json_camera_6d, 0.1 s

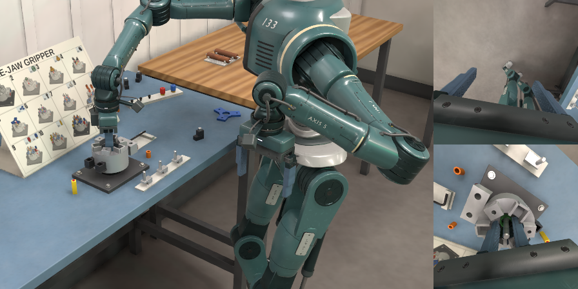R -298 9 1750, -4 87 48, 17 48 -86, 25. L 99 74 1331, -2 87 49, -75 -34 57, 110. Base. Camera 945, 3 -87 -48
{"right": {"position": [-0.298, 0.009, 1.750], "rotation": [0.984, -0.051, 0.169, 0.172, 0.482, -0.859], "gripper": 0.025}, "left": {"position": [0.099, 0.074, 1.331], "rotation": [-0.665, 0.356, -0.657, -0.747, -0.338, 0.573], "gripper": 0.110}, "base": [0.000, 0.000, 0.000]}

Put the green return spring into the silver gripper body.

{"right": {"position": [-0.297, 0.008, 1.748], "rotation": [0.983, -0.054, 0.174, 0.178, 0.482, -0.858], "gripper": 0.038}, "left": {"position": [0.099, 0.074, 1.331], "rotation": [-0.665, 0.357, -0.657, -0.747, -0.337, 0.573], "gripper": 0.110}, "base": [0.000, 0.000, 0.000]}
